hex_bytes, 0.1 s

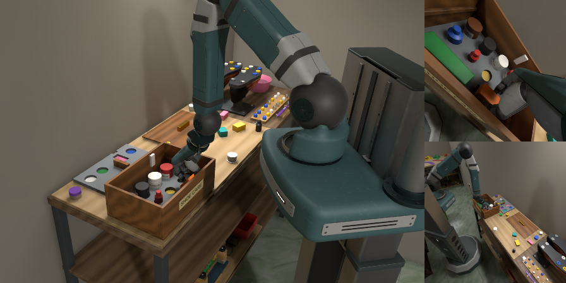R -33 715 992, 29 96 0, -85 26 47, 13, tips 16 27 124, 16 67 125, 7 45 63. Base. Camera 774, 2 50 87, 100 -4 0

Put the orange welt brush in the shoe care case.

801802807800800800FFF800800800800800800800800800800800800
